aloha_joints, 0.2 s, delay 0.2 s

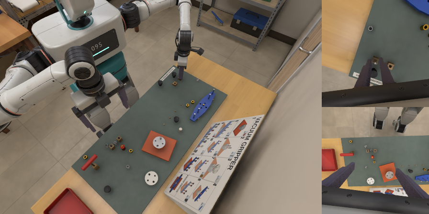R joints 112 32 -80 95 -68 109 -111, 419 -135 298, 0 0 -100, 0 100 0, 128. L joints 95 87 -103 131 -95 84 -95, 315 354 48, 0 0 -100, 64 -76 0, 24. Torso joints 337. Base. Camera 774 -196 863, -39 33 -86, 67 74 -2
[1.665, 1.512, -1.801, 2.285, -1.658, 1.461, -1.664, 0.18, 1.962, 0.563, -1.388, 1.666, -1.185, 1.911, -1.938, 1.00, 0.337, 0.000, 0.000, 0.000]

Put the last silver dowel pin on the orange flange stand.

[1.654, 1.511, -1.808, 2.283, -1.669, 1.447, -1.664, 0.00, 1.961, 0.563, -1.388, 1.666, -1.185, 1.911, -1.938, 1.00, 0.337, 0.000, 0.000, 0.000]
